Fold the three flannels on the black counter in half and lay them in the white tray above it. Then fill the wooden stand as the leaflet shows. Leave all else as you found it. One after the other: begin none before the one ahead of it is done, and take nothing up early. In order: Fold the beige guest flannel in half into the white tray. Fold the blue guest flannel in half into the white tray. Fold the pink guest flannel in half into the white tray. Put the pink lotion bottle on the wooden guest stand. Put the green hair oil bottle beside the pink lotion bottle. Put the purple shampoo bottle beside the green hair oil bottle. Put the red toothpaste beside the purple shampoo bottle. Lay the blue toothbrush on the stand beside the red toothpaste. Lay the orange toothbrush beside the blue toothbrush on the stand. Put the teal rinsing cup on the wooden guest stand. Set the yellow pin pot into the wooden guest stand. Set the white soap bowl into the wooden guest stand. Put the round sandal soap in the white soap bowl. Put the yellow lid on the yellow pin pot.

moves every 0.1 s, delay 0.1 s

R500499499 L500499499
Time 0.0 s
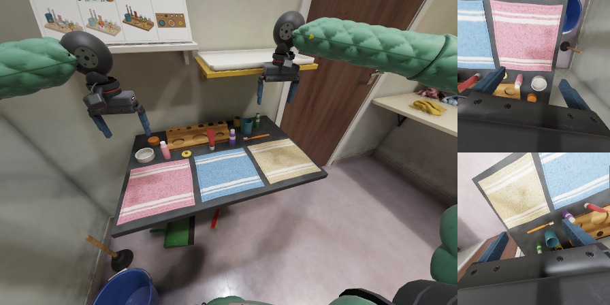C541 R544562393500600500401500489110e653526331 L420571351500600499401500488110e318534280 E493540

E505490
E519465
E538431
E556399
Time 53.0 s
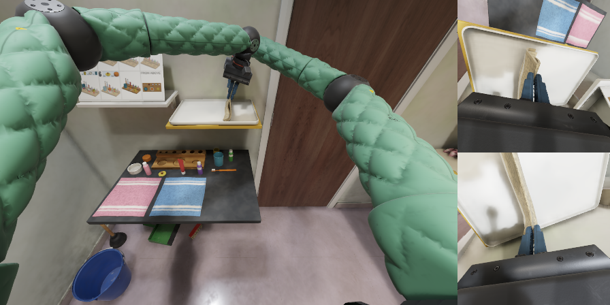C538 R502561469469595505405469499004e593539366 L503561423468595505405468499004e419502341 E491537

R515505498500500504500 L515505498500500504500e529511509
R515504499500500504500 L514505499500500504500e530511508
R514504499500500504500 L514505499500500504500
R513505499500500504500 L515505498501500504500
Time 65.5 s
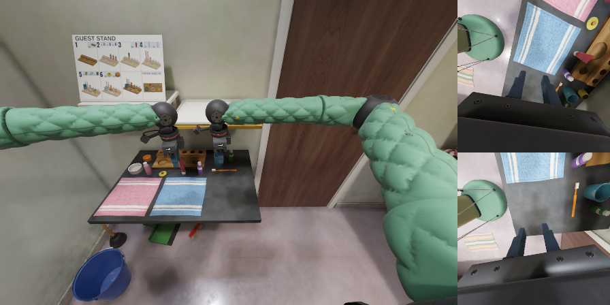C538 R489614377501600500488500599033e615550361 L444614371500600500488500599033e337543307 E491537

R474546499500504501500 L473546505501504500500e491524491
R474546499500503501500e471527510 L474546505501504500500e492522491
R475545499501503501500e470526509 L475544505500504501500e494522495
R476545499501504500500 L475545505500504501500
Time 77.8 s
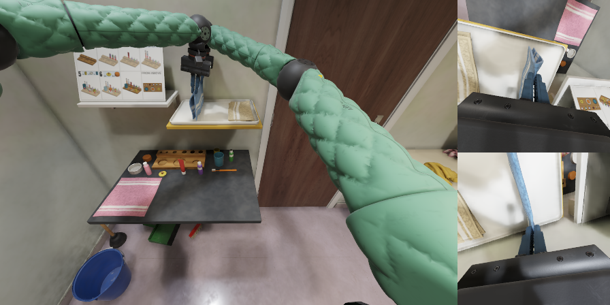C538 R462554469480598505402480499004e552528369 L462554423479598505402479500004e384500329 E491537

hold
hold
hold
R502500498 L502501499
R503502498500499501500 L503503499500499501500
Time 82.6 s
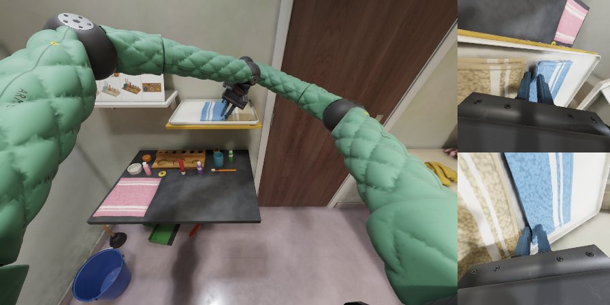C538 R493582469450587504413450499014e597556366 L494582423450586505414450500014e422507344 E491537

R505487497 L505488498501500500503
R507484497501500500504 L507485497501500500504
R509479497 L509480497
R510476497500500500508 L510475497500500500505e518499502
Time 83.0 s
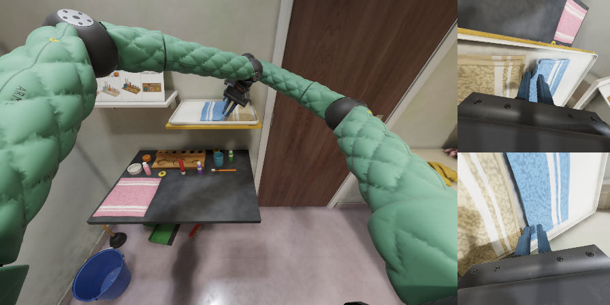C538 R495578468450587505413450499014e599554366 L496578422450586505414450499016e423505343 E491537

R508471497 L509471497e518496500
R506470498 L506470497e516497500
R502479498e488491503 L502480498e512503502
Le510507504
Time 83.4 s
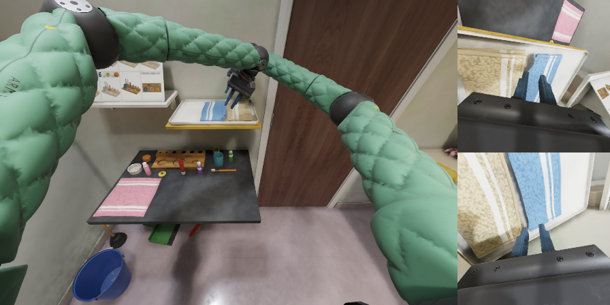C538 R499567468450587505413450499022e600549365 L500567422450586505414450499021e426500341 E491537

hold
R499500499
hold
hold
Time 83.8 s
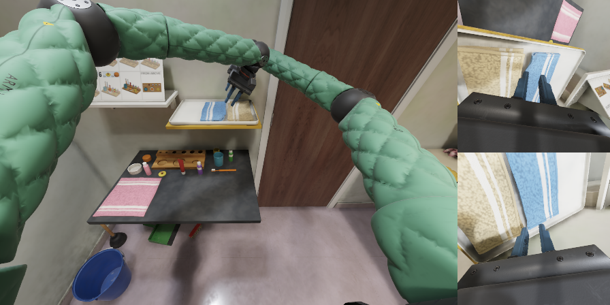C538 R499565468450587505413450499022e600547365 L500566422450586505414450500021e427499341 E491537

R500497497
hold
hold
hold
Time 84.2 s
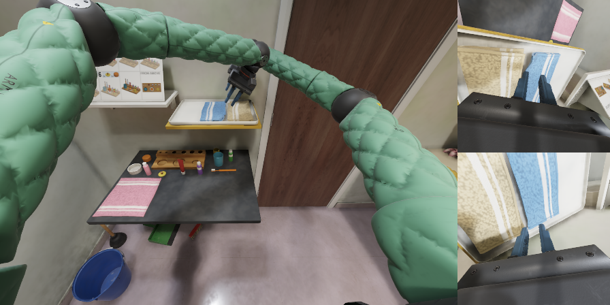C538 R500565468450587505413450499022e600547365 L500565422450586505414450500021e427499341 E491537

L494502498500500500492
L489506496500500500486
L483511494
L479514494500500499495
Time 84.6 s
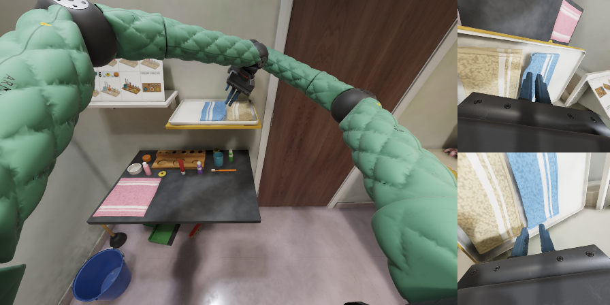C538 R500565468450587505413450499022e600547365 L498567422450586505414450500005e425500341 E491537

L478515494
R499498498 L479515494e489513504
L486514495e497512505
R500498498 L494511496
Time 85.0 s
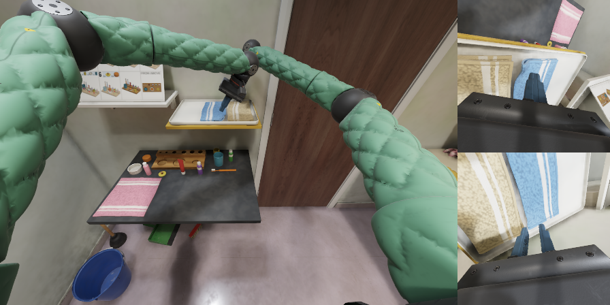C538 R500565468450587505413450499022e601547365 L490574420450587505413450500000e417502341 E491537

L500510497
L503508498
L504506498
L505505498
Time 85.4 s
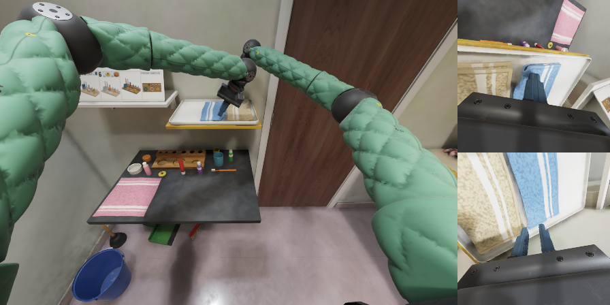C538 R500565468450587505413450499022e601547365 L489578419450587505413450500000e416504341 E491537

L505504498
L504503498
L503502498
L502502499
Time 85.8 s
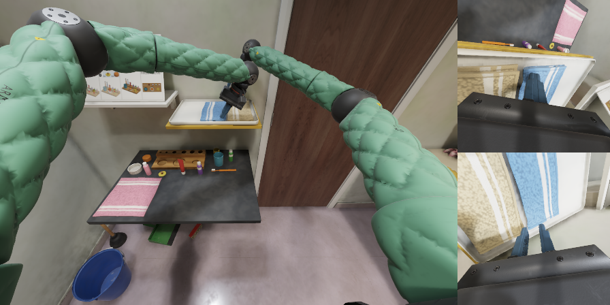C538 R500565468450587505413450499022e600547365 L491581419450587505413450500000e417505342 E491537

L501500499
hold
hold
hold
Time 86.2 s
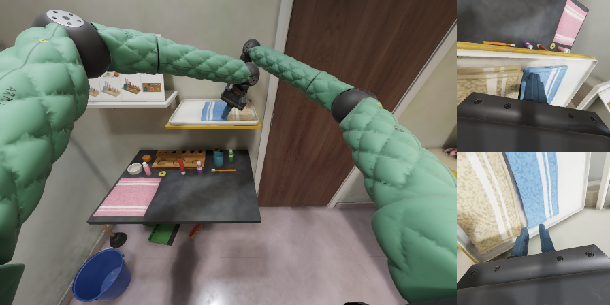C538 R500565468450587505413450499022e600547365 L492582419450587505413450500000e418506343 E491537

L500495498
L501491499500500500510
L503485499500500500509
L506480500500500500518e516500503
L510474502e521497502
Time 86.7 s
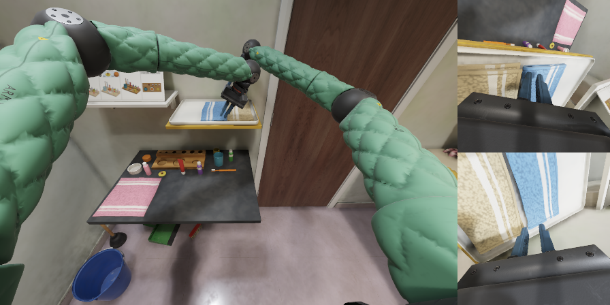C538 R500565468450587505413450499022e601547365 L493579419450587505413450500008e419505342 E491537

L514469504
L513472503
L510479502
L504489500
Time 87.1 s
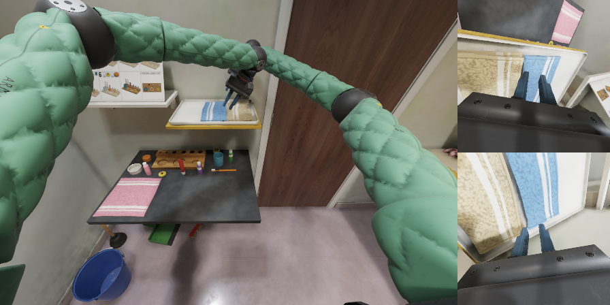C538 R500565468450587505413450499022e600547365 L498568421450587505413450500021e425500341 E491537

L500495499
hold
hold
R498497494500502499500 L496497494500501499500
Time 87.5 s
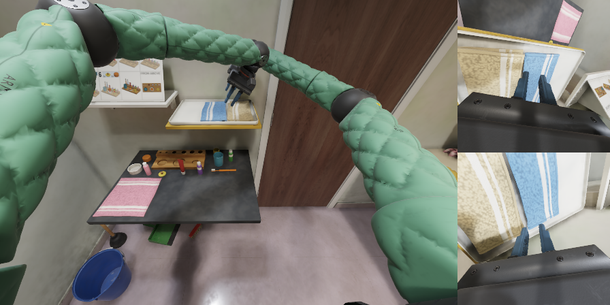C538 R500565468450587505413450499022e600547365 L500565422450587505413450500021e426500341 E491537

R497495488500503497500 L492496489500502497500
R494492480499505494500 L485493482499505494500
R490490472499507492500 L478491474499508491500e461499493
R487488465499510490500 L472489468498510489500
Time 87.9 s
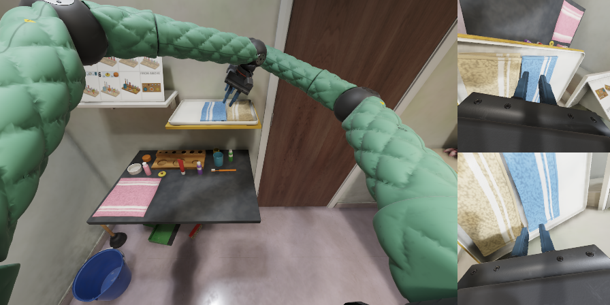C538 R498564464454589506411454503022e601545364 L497564418454588506411454503021e418498339 E491537

R487488460498512489503 L469489464498511489503
R488490459497513489500 L468491464497513489500
R489493460497514490500 L468494467496514490505e447510484
R490496460496515492500 L468497470496515492500
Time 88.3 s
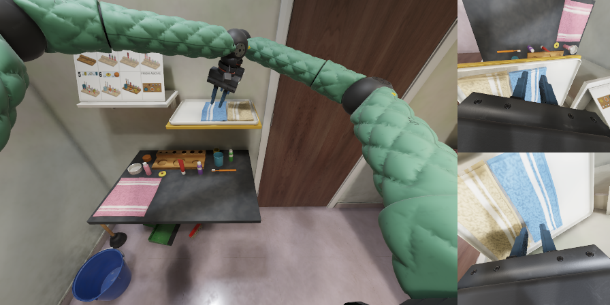C538 R494560449470595510407468520025e605538363 L485560404470595511407468519024e393497332 E491537

R490499459496516494503 L467499471496516494500
R489500458496517495500 L465500471496517495500
R488500457496517495500 L464500471495517495503
R488499456495517495500e490490502 L463500471495517495500e456519479
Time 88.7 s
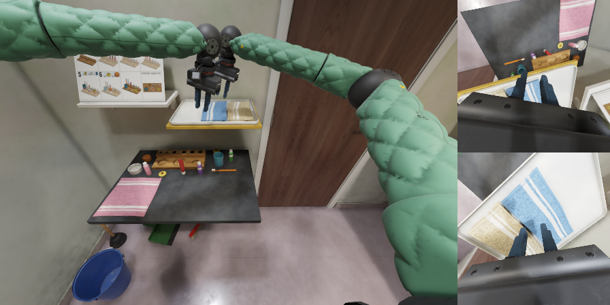C538 R490560432482598511412478542028e606533362 L471560393481598511412478542026e372500323 E491537

R487499457495517495500 L464501471496517495500e458519477
R487501457496517495500 L464501471496518495500e459520475
R486504458496517495503 L464504473495517495500
R484509462496517496500 L464509478496516496500
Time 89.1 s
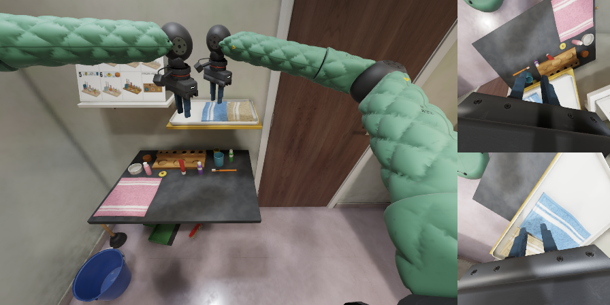C538 R485561415491599509424488564028e605528361 L457561381491599509424487564029e353507311 E491537

R481516465496516497500 L464516482497516498503
R477524467497516498500 L462524487497516499500e472527480
R474528468498516499500 L461528490497516499500e473527479
R473530469498515500500 L462530491497516500500e475528480
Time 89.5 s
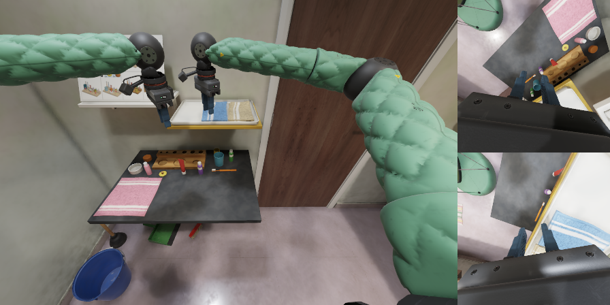C538 R477568400498600505441494581031e600527364 L441568374497600506441494581030e338517300 E491537

R473529469498515500500 L463530491498515500500e478528481
R474530469498516500503 L462530491498515500500e479526479
R473530468498516500500 L462530491498516500500e480524478
R473530472498514500500 L463530492498515500500
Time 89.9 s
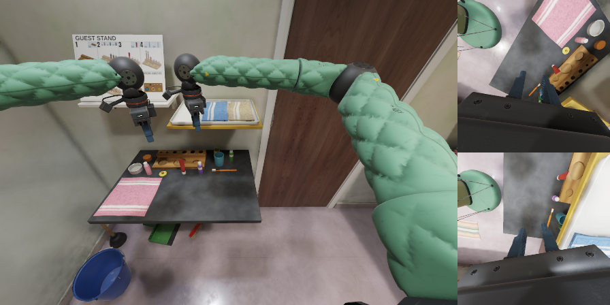C538 R465581388500600503462497592031e591530367 L424581371499600502461497592032e327527289 E491537

R472531475498513500500 L463531494499513500500
R471534481498511500500 L464533497499510500500
R470535487499508501500e466518507 L465534499499508500500
R468537493500506501500e463520507 L465537502500506500500e492519487
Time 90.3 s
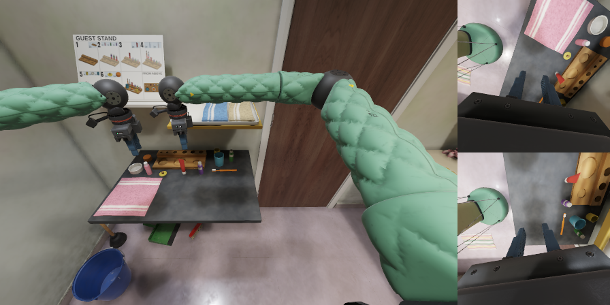C538 R453595378501600500480500598034e579536370 L408595369500600500480500598032e320537279 E491537

R468538497500504500500 L466538504500504501500e492516488
R467539499500503500500 L466538505500503501500e494515491
R466539500500503501500 L466539505500503501500
R466538500501503501500 L466538504501503500500
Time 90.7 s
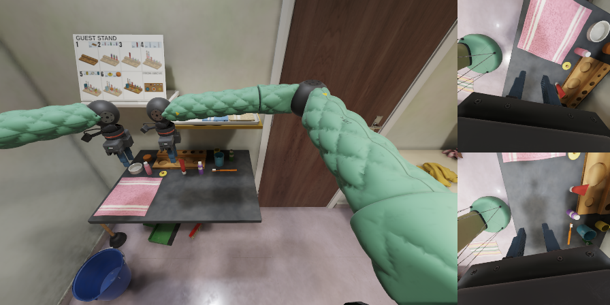C538 R439612376501600500487501599034e565544373 L393612371500600500487500599032e316544272 E491537

R467538499501503501500 L466538504501504500500
R467538499501504501500 L466537504500504500500
R467539499500504500500 L466538505500503501500e499512499
R466538499500503500500 L466538505501503501500
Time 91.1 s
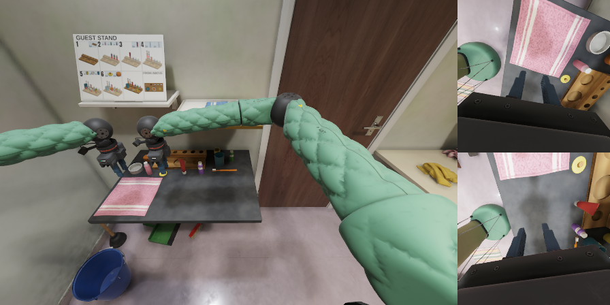C538 R425628377500600500492500600034e550554373 L379629373501600499492501600032e314551266 E491537

R466539499501503501500 L466538505501503500500
R467538500501503501500 L466538504500503500500
R468538500501503501500 L467537505500503501500
R471536501 L471535506e504511511
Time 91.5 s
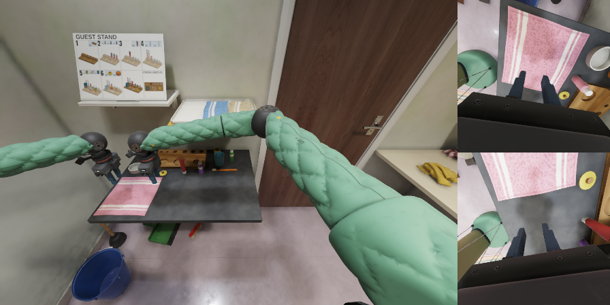C538 R410645377501600500497500600034e535564371 L364645375501600500497500600032e313555264 E491537

R474534502500501500500 L474534506501501500500
R477532504 L477533505501501500500
R480531505 L479531505
R482528505501500501500 L481528505
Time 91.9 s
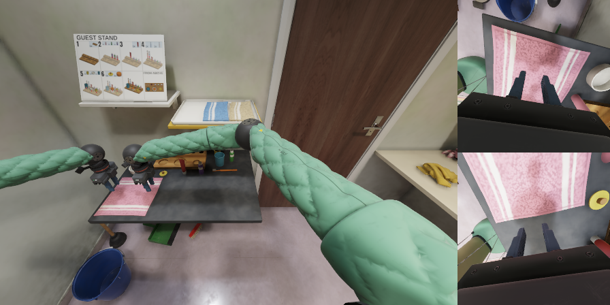C538 R399661378501600499499501600034e522574366 L353661378501600500499500600032e314560265 E491537

R485523503 L485522504
R489516502 L490516502
R494510501 L494509502e505504512
R498503500 L497503501
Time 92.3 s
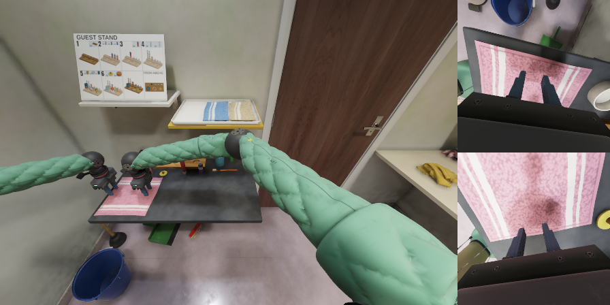C538 R392672380501600500499500600034e514581362 L346672380501600500499500600032e315564267 E491537

hold
R501498499
hold
hold
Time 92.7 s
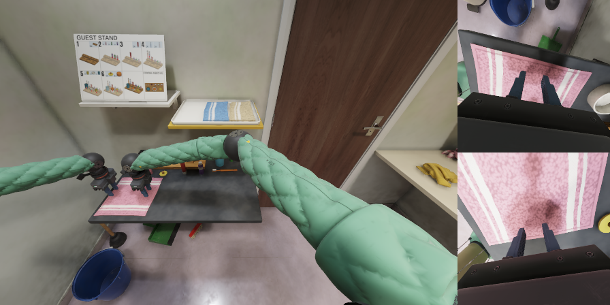C538 R391673380500600500499500600034e512582362 L345673381500600500499500600032e315564268 E491537

hold
R501498500 L502498499
R502499501 L503498499
L503498500
hold
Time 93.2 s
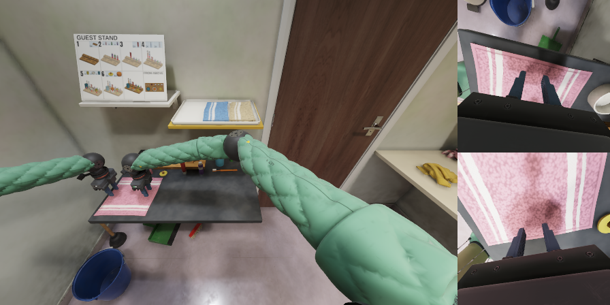C538 R391673381500600500499500600034e512582362 L345673381500600500499500600032e315564269 E491537

hold
hold
R501502499 L501502499
R501506500 L501506500
R501509500 L501508500
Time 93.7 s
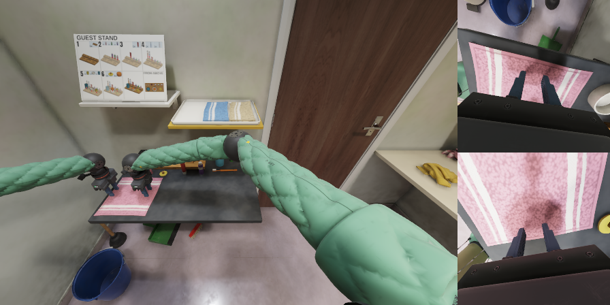C538 R391675381500600500499500600034e512583362 L345675381500600500499500600032e315565269 E491537

R501508499 L501507500
R502506499 L501505499
R502503499 L501503499
R502501499500500500497 L501501499
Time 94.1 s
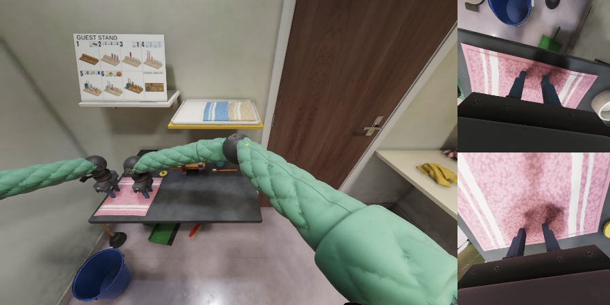C538 R391678381500600500499500600034e512584361 L345678381500600500499500600032e316566270 E491537

hold
hold
R502501500500500500494 L501501499500500500493
hold
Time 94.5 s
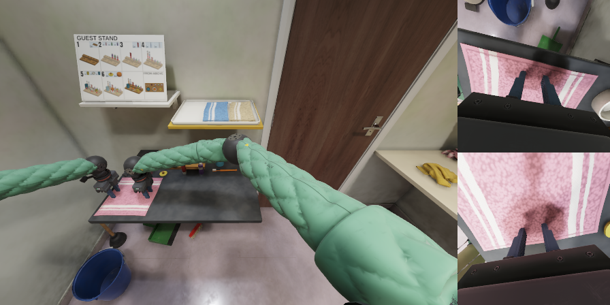C538 R391678381500600500499500600027e511585361 L345678382500600500499500600032e316566271 E491537

hold
hold
R502500499500500500494 L501500499500500500494
hold
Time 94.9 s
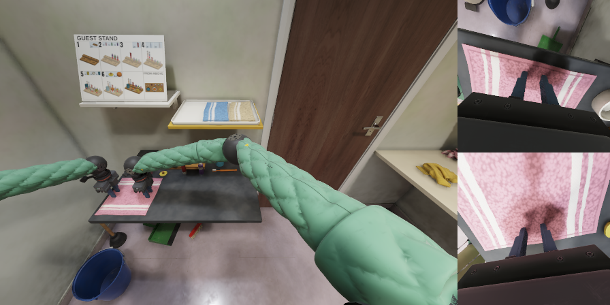C538 R391678381500600500499500600023e511585361 L345678382500600500499500600022e316566271 E491537

hold
R502500500500500500494 L501500499500500501494
hold
hold
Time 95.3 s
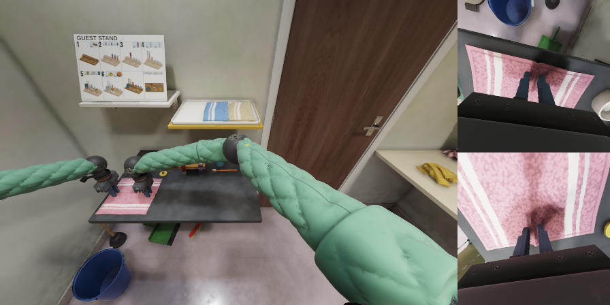C538 R391678381500600500499500600017e512585361 L345678382500600500499500600017e316566271 E491537

R502501499501501500494 L501500499500500500494
hold
R502500499500500499500
hold
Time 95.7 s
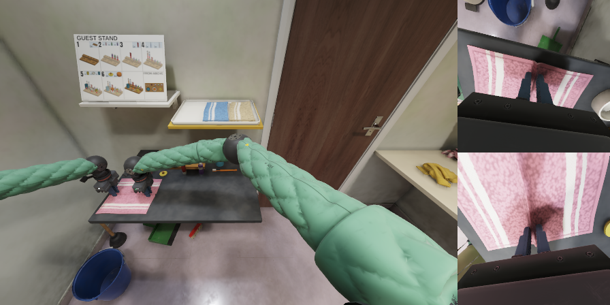C538 R391678381500600500500500600012e512585361 L345678382500600500499500600012e316566271 E491537

R501501500500500500494 L501500499500500500494
R502501500500500500494 L501500499500500500494
R502500499
hold
hold
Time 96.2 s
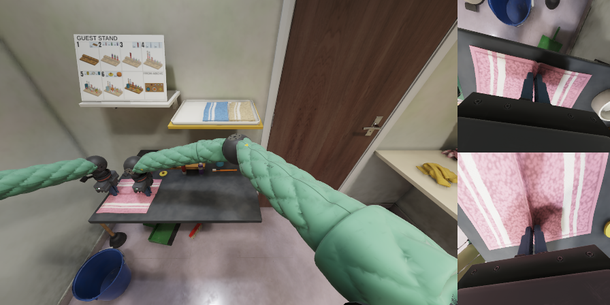C538 R391678381500600500499500600006e511585361 L345678382500600500499500600005e316566271 E491537

R502500499500500500490 L501500498500500500490
hold
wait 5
R502499500 L501499499
R502497500 L501496499
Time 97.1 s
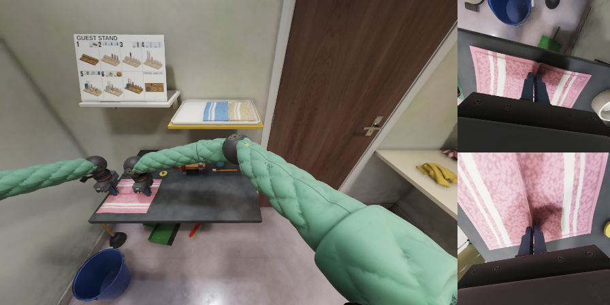C538 R391678381500600500499500600005e511585361 L345678382500600500499500600004e316566270 E491537

R502493500 L501492499
R501488500 L501488498
R501484499 L501485498
R502482499 L501482498
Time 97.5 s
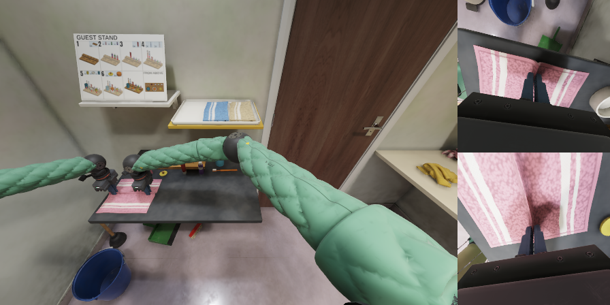C538 R391675381500600500499500600004e512583361 L345675381500600500499500600004e316565269 E491537

R502482499 L501481498
R501481500 L501481498
R501480500 L501481499e502496506
R501479499 L501479499e502495506
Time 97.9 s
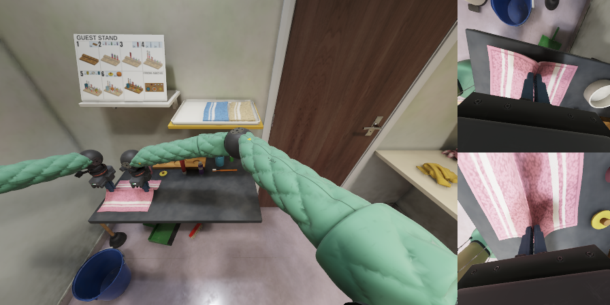C538 R391668381500600500499500600004e513579363 L345668381500600500499500600004e314564267 E491537

R501477498 L501476499e501496503
R501475498 L501475498e501494504
R502474499 L501474498e501494503
R502473499 L501472498
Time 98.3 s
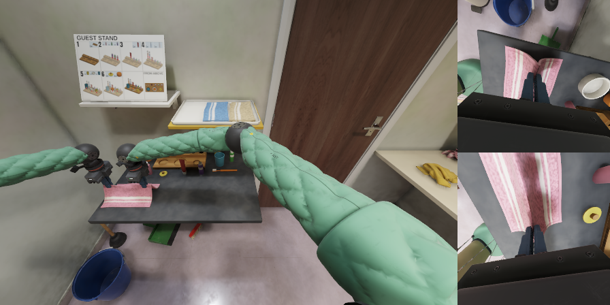C538 R391659381500600500499500600004e514574364 L345659381500600500499500600004e314560265 E491537

R502471498 L503471498
R504470497 L504470497
R507465496 L507465496
R511461495 L511461494
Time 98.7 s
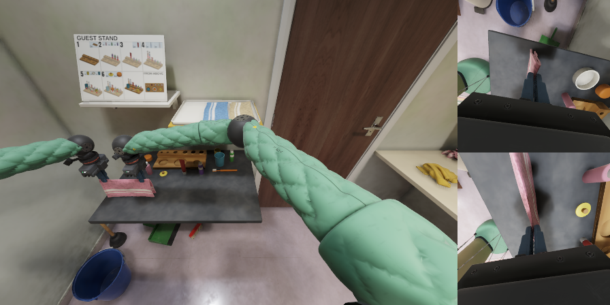C538 R392647380500600500499500600004e516568365 L346647380500600500499500600004e313557262 E491537

R514457493 L514456493
R517454493 L516454493e501489502
R516454492 L517454493e501487502
R517454493 L517454493e502487504
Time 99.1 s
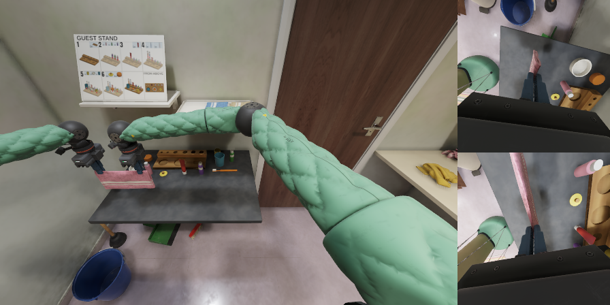C538 R398630378500600500499500600004e523559368 L352630378500600501499499600004e311553259 E491537

R517454492 L516454492
R517453493e509476501 L517453492
R518453494500499500500e511477501 L519453493499499500500
R520453495500498500500e512480501 L521453493499498500500
